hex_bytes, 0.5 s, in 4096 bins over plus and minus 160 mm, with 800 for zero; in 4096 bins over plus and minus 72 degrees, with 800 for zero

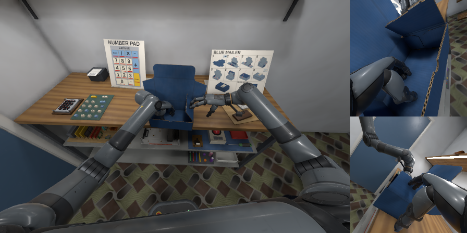R 138 468 447, -51 86 9, -85 -52 13, 96, tips 17 -13 122, 29 107 123, 6 105 124, -13 40 67. L -48 555 479, 5 100 -3, -73 1 -68, 47, tips 17 -15 124, 26 -78 125, 6 -79 125, -13 -40 67. Base. Head -6 49. Camera 1434, 0 76 65, 100 0 0

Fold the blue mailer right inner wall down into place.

81182B9839627C17EB0008008008008008008008008117F980080080080080080080080080065E7F47FD7FD800800800800800800800800800800800800800800
